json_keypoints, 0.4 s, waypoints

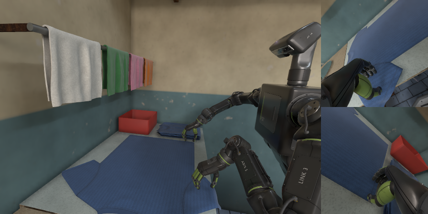R 427 -341 34, 0 0 -100, 100 5 0, 41, tips 15 19 124, 21 75 125, 4 76 125, -12 76 122, -28 78 109. L 329 110 33, -1 -1 -100, -100 -6 1, 41, tips 15 -19 124, 21 -75 125, 4 -76 125, -12 -76 122, -27 -78 109. Base. Camera 386 740 487, 23 -95 -21, -97 -24 4
{"right": {"points": [427.5, -340.3, 153.9, 396.6, -342.2, 34.0, 457.9, -339.4, 33.8], "thumb": [14.6, 19.0, 124.4], "index": [21.0, 75.3, 125.2], "middle": [4.1, 75.5, 124.8], "ring": [-12.4, 76.2, 121.8], "little": [-27.9, 78.1, 109.2]}, "left": {"points": [329.9, 111.0, 152.8, 298.4, 108.6, 33.0, 359.7, 112.0, 32.5], "thumb": [14.6, -19.0, 124.4], "index": [21.0, -75.3, 125.2], "middle": [4.1, -75.5, 124.8], "ring": [-12.4, -76.1, 121.7], "little": [-27.5, -78.2, 109.2]}, "base": [0.0, 0.0, 0.000]}

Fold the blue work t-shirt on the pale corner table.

{"right": {"points": [427.8, -340.0, 135.5, 396.6, -341.9, 15.6, 458.4, -339.1, 15.4], "thumb": [14.7, 18.7, 124.5], "index": [21.0, 75.5, 125.2], "middle": [4.1, 75.7, 124.9], "ring": [-12.5, 76.1, 121.7], "little": [-27.8, 77.7, 109.2]}, "left": {"points": [329.9, 110.7, 136.2, 298.1, 108.3, 16.5, 359.9, 111.8, 16.0], "thumb": [14.7, -18.7, 124.5], "index": [21.0, -75.5, 125.2], "middle": [4.1, -75.7, 124.9], "little": [-27.3, -77.8, 109.2]}}
